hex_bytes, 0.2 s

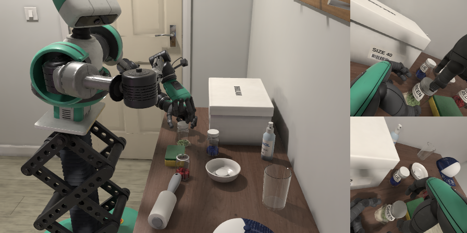R 24 521 1143, 1 100 0, 65 -1 -76, 56, tips 15 11 124, 24 82 125, 6 82 125, -10 40 66, -21 39 60. L 22 577 1188, 9 42 -90, -100 0 -10, 64, tips 15 -7 124, 24 -86 125, 7 -86 125, -10 -40 66, -21 -39 60. Camera 639, 0 41 91, 100 1 0

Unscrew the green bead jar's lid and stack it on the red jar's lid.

8057FC8028008007FF6A28008008008008008008008008008008008008008008008008007FF80180080053B800800800800800800800800800800800800800800800
